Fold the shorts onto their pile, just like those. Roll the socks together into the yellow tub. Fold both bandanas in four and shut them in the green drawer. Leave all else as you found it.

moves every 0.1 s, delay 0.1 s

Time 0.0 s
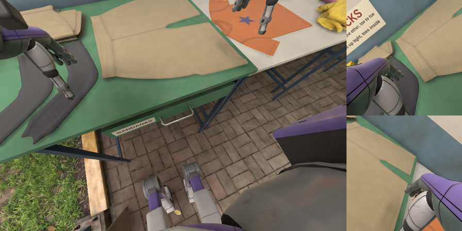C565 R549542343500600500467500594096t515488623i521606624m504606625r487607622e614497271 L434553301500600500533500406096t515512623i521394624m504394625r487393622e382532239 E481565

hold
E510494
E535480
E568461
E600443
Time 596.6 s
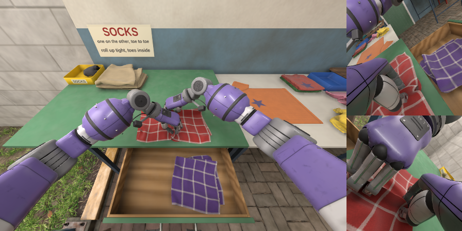C548 R496611352491598519400491498000t517547620i521561625m504557624r487556622e568567288 L497611323507600501400507499000t513453620i515439625m504441624r487444622e416575277 E500548

Rr500499500
hold
Ri499483494 Lt504474485i492519491m501511495r500502500
Lt505475486i491515493
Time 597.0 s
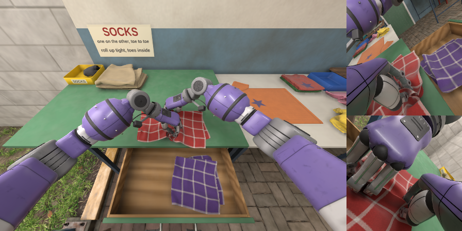C548 R496611351491598518400491498000t516548620i521561625m504557624r487555622e568567288 L497611324507600501400507499000t515452620i529447624m504441625r487445622e416576277 E500548

Rt502516492
Ri500483494m501495498 L500502500i493516493
R500498501r500499500 L499499501t509476486i497519491m500513494r501502500
R500493501500500501500 L499494501500500499500
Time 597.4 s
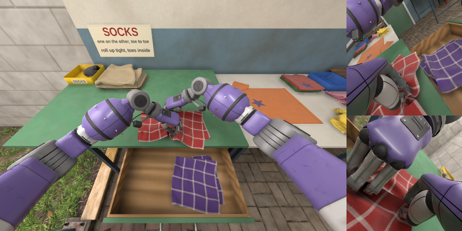C548 R496611351491598518400491498000t516547620i520560625m504557624r487555622e568567288 L497611323507600501400507499000t510451619i522445624m504440626r487446622e416576277 E500548

R500490501t501515493i500484494 L500490500500500498500
R500488500500500501500t500507497i500489496m500498499 L500488500t510475486e496494503
R500488499t500503500i499492498m500499500 L500488500500500499500
R500488500500500501500 L500488500
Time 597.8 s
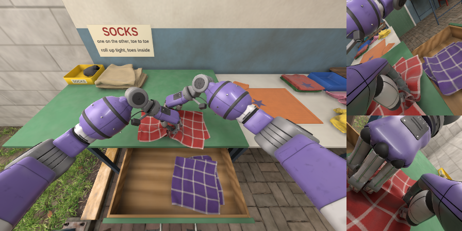C548 R496607351490598518400490498000t517547621i522560625m504557624r487554622e569565288 L496607323509600500400509499000t509451619i521445624m503440626r488446622e415574277 E500548

R500488501 L500488500500500498500i499520491
R500488500500500501500t500505498i500491497m500498499r500499500 L500488500r500502499
R500489500e503493502 L500488500500500498500m502514494
R500489500500500501500r500499500 L500488500
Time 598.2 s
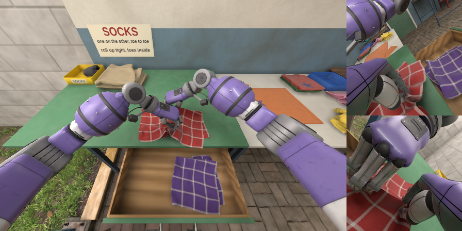C548 R496602351489598519401489498000t516546622i521560626m504557624r487554622e570564288 L497602323511599500401511499000t509451620i520445625m503440626r488446622e414572278 E500548

R500493500i499491497 L500493500t511474485
R500498500
Li500521490
hold
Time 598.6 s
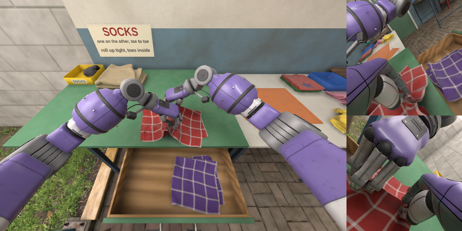C548 R496599351488598519401488498000t517546622i521559626m504557624r487553622e571562289 L497599323512599501401512499000t508451620i520445625m503440626r487447622e414572278 E500548

hold
hold
R500494500 L500494500500500499500i498520490
R500487500499499501500 L499487500500500498500
R500485500 L499484500500500498500
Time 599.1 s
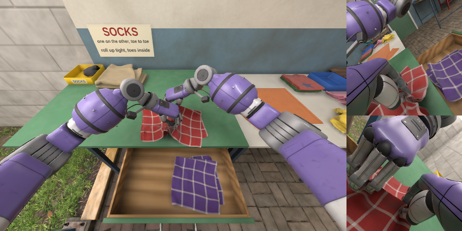C548 R496598351488598519401488498000t517546622i521559626m504557624r487553622e571562289 L497598323513599501401513499000t509451620i522446625m504440626r487447622e414571278 E500548

R500485500500500501500 L499485500500500498500
R500484500 L500485500500500498500
R500485500 L500485500500500498500r500502499
R500486500500500501500 L499485500500500498500
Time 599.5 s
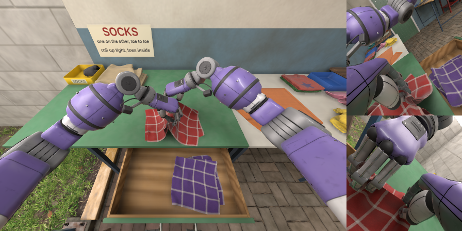C548 R496591351486597518401487497000t517546622i521559626m504557624r487553622e571559290 L496591323516599501401516499000t509451620i522446625m504439626r487447622e413570279 E500548

R500485500 L499485500500500498500
R500485500 L500485500500500498500
R501484500 L500485500500500498500
R501485500500500501500 L500485500500500498500
